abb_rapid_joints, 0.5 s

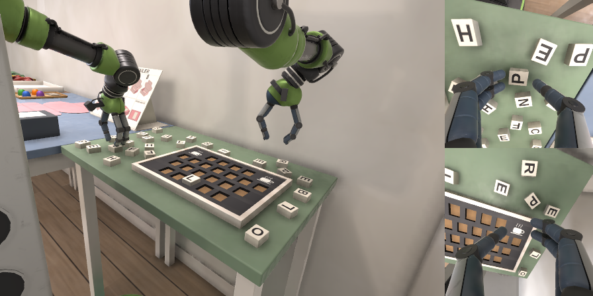R joints -5 8 84 37 -109 71, 479 -122 128, 0 0 -100, 52 -86 0, 38, tips 0 -28 146, 12 27 147, -12 27 147. L joints 6 -35 107 -40 -80 -74, 198 302 42, 0 -1 -100, -20 98 -1, 45, tips 0 31 145, 12 -30 147, -12 -30 147. Torso joints 796. Base. Camera -89 -453 296, 69 65 -32, 71 -70 9
T_ROB_R: MoveAbsJ [-5.1,8.4,84.2,37.5,-108.5,71.1], vmax, fine, tool0;
T_ROB_R: g_MoveTo 38.4;
T_ROB_R: Set_thumb [0.0,-28.3,145.7];
T_ROB_R: Set_index [11.5,27.2,146.7];
T_ROB_R: Set_middle [-11.5,27.2,146.7];
T_ROB_L: MoveAbsJ [6.3,-34.6,106.6,-39.8,-79.5,-74.3], vmax, fine, tool0;
T_ROB_L: g_MoveTo 44.6;
T_ROB_L: Set_thumb [0.0,31.4,145.2];
T_ROB_L: Set_index [11.5,-30.3,146.7];
T_ROB_L: Set_middle [-11.5,-30.3,146.8];
Set_torso [796.5];
Set_base [0.0,0.0,0.0];

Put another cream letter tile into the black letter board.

T_ROB_R: g_MoveTo 39.0;
T_ROB_R: Set_thumb [0.0,-28.6,145.7];
T_ROB_R: Set_index [11.5,27.9,146.7];
T_ROB_R: Set_middle [-11.5,27.9,146.7];
T_ROB_L: MoveAbsJ [5.9,-33.3,102.7,-40.1,-77.8,-72.2], vmax, fine, tool0;
T_ROB_L: g_MoveTo 44.9;
T_ROB_L: Set_thumb [0.0,31.3,145.2];
T_ROB_L: Set_index [11.5,-30.0,146.7];
T_ROB_L: Set_middle [-11.5,-30.0,146.7];
Set_base [0.2,-0.1,0.0];
